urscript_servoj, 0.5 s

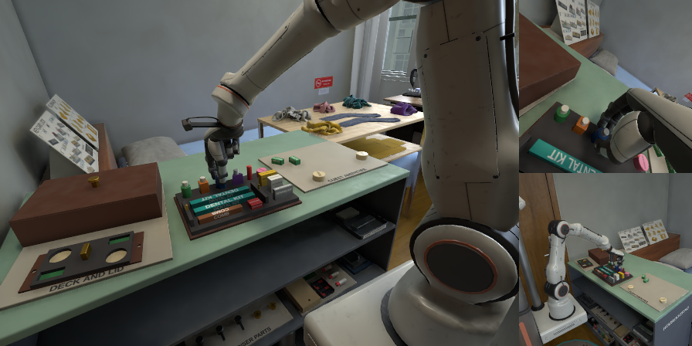R joints -19 11 112 -37 29 38, 643 174 58, 1 1 -100, 100 -4 1, 22, tips 22 43 176, 34 87 178, 9 86 178, -14 61 80, -31 60 72. Torso joints 413. Base. Camera -72 372 419, 81 -38 -44, -44 -90 -5
servoj([-0.3339, 0.1842, 1.9482, -0.6538, 0.5080, 0.6628])
rq_move(214)
set_thumb([0.022, 0.043, 0.176])
set_index([0.034, 0.087, 0.178])
set_middle([0.009, 0.086, 0.178])
set_ring([-0.014, 0.061, 0.080])
set_little([-0.031, 0.060, 0.072])
set_torso([0.413])
set_base([0.000, 0.000, 0.0000])

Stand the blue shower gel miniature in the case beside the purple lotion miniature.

servoj([-0.3453, 0.1865, 1.9562, -0.7125, 0.5048, 0.7194])
rq_move(242)
set_thumb([0.023, 0.047, 0.176])
set_index([0.034, 0.084, 0.178])
set_middle([0.009, 0.085, 0.177])
set_ring([-0.014, 0.061, 0.079])
set_little([-0.030, 0.059, 0.073])
set_base([0.000, 0.000, 0.0001])
